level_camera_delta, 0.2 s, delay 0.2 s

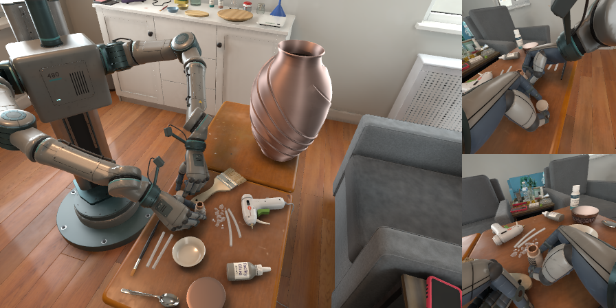R -57 644 483, 59 69 43, 59 0 -81, 11, tips 15 26 122, 15 67 123, 6 36 85, -8 31 76, -18 32 68. L -118 647 557, -41 89 -22, -46 1 89, 10, tips 16 -27 122, 15 -69 123, 6 -35 85, -8 -31 76, -18 -31 68. Camera 661, 4 65 76, 100 -5 0

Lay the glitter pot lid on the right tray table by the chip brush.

R500500500500500500496t500503500i500497500m500500500r500500499l501501500 L500500501500500500509t498507501i500497500m500500500r500501499l500499500
